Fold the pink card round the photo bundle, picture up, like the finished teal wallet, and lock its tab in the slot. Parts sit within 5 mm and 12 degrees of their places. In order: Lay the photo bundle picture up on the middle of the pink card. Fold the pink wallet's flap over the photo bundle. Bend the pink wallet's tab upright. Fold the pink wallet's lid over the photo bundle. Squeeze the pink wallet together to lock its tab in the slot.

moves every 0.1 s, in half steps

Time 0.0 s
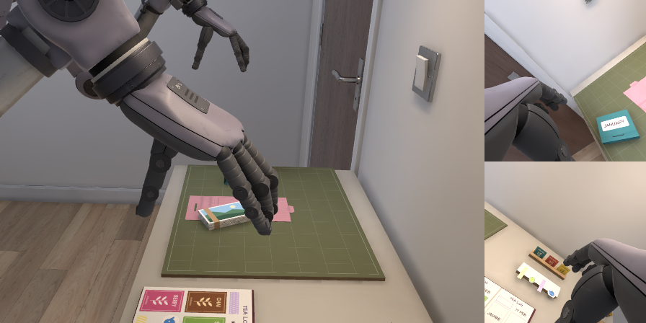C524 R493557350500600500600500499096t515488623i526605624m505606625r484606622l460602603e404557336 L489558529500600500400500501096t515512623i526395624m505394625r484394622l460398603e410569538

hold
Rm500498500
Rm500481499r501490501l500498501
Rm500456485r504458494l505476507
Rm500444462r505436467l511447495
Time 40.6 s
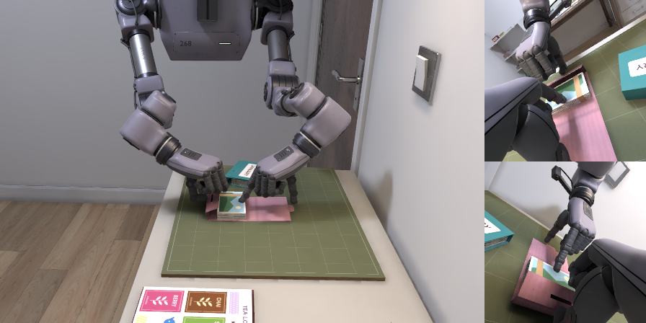C524 R490621474535593491590464477010t515518608i522542564m505544574r489540566l473537559e442597559 L520622476493600498596507526073t515512623i526392623m505456574r489460566l473462559e531582558

R470496503500500496500
hold
R494500502 Li500500499
hold
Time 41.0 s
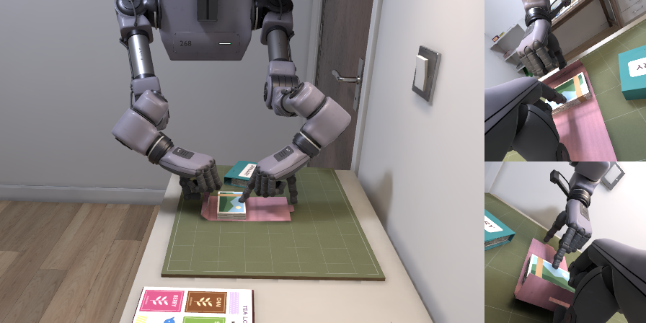C524 R487620474536593491590463477010t515518608i522542564m505544574r489540566l473537559e439598559 L520622476493600498596507526073t515512623i526392623m505456574r489460566l473462559e531582558

hold
hold
hold
R496502502
hold
hold
Li500501500
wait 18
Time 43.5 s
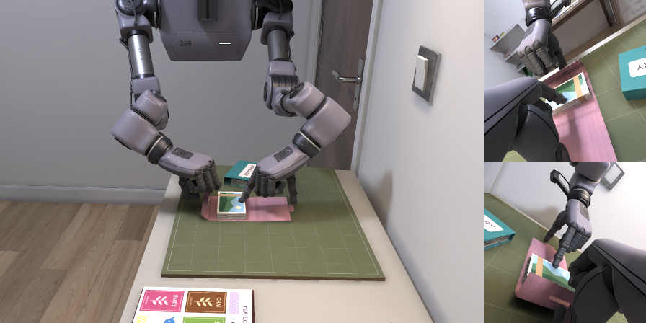C524 R486620474536593491590463477010t515518608i522542564m505544574r489540566l473537559e439598559 L519622476493600498596507526073t515512623i526393624m505456574r489460566l473462559e531582558

R494498502500498502500t500505500i499500512 L498502502500498496500t500492502i500502501
R488494503500492506500t501504500i501520541 L498490502498498498500t500489502i499506502
R480490505502486510500t500499500i501529541 L498486500t500486502i499509502
R474484505501484514500t500493501i502532531 L498484498t500488497i499512501
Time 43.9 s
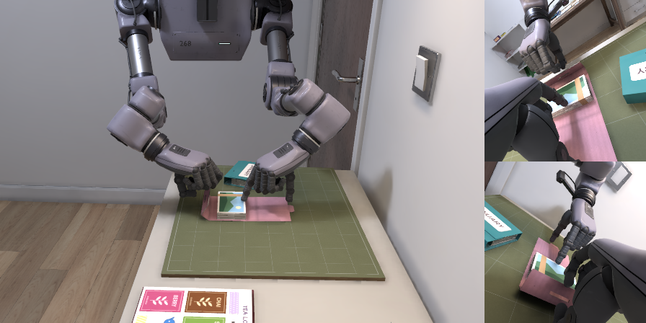C524 R483619475532595494593468483018t515520608i522561604m505544574r489540566l473537559e438597557 L519620476493600497596507527057t515500625i525401626m505456574r489460566l473462559e531582559

R472482505501482516500t500490505i502526515 L498492498t500489492i499511500
R472482507501480516500t500489510i501518513 L500502502t500490488i499510496
R474484507501480516500t500489513i501516514 L500502502t500490487i499510492
R476484507501482516500t500490511i501513511 L502494500t500491491i499510488
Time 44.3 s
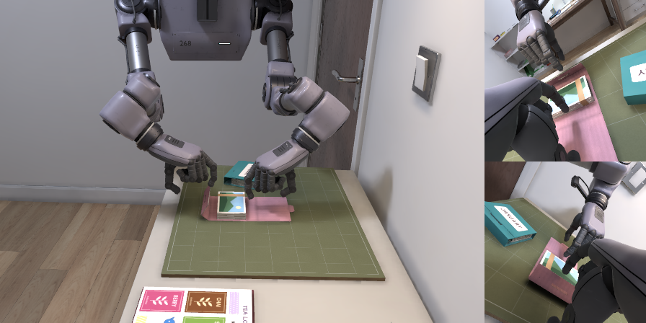C524 R477615476521598498598479497044t515506620i524587622m505544574r489540566l473537559e437592553 L519619477494600497596507527035t515486612i524416620m505456574r489460566l473462559e530582559

R484488505501488512500t500489506i501511506 L508494496t500496495i499510487
R496494506502494510500t500490503i501507503 L516502495t500500499i500504495
R504498508502498508500t500491501i501509501 L522508497500500498500t501494499i500505498m500500499r500500499
R508498508502498508500t500491499i501510499 L522508497t500498500i500500499m500500501r500499500
